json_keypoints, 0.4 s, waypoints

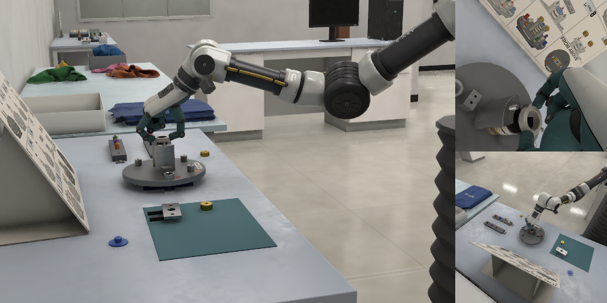R 580 -560 92, 0 -27 -96, 100 0 0, 18, tips 17 24 107, 17 69 108, 7 45 63, -10 42 56, -22 41 51. Base. Camera 746 770 407, -23 -94 -25, -97 24 -2
{"arm": {"points": [580.3, -527.7, 208.1, 561.3, -559.7, 92.5, 598.9, -559.7, 92.4], "thumb": [17.3, 24.3, 106.6], "index": [17.4, 68.6, 107.6], "middle": [6.5, 45.2, 63.0], "ring": [-10.0, 42.5, 56.2], "little": [-21.7, 41.5, 51.3]}, "base": [0.0, 0.0, 0.000]}

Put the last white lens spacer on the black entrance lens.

{"arm": {"points": [580.3, -525.1, 205.5, 568.5, -557.7, 90.0, 591.1, -557.6, 89.9], "thumb": [17.8, 29.3, 105.1], "index": [17.5, 64.0, 105.9], "middle": [6.5, 44.4, 62.7], "ring": [-10.5, 42.0, 56.7], "little": [-21.0, 40.6, 52.0]}}
